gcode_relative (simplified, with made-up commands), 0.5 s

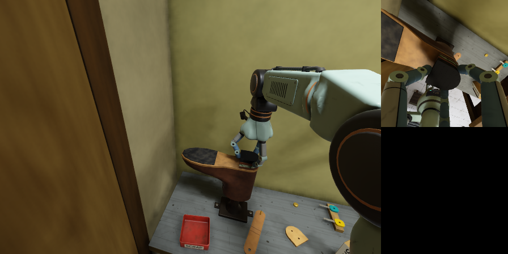R 487 -77 295, 1 2 -100, -43 -90 -2, 55, tips 0 -37 146, 32 19 146, -28 16 146. Base. Head -9 29. Camera 65 196 668, 86 -14 -49, -16 -99 0

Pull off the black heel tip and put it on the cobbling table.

G91 G1 X-0.9 Y-0.1 Z9.3 A0.0 B0.0 C0.0 S37.2
M100 (thumb) 0.0 14.3 -6.8
M100 (index) -17.3 -10.0 -11.8
M100 (middle) 15.4 -8.3 -12.1
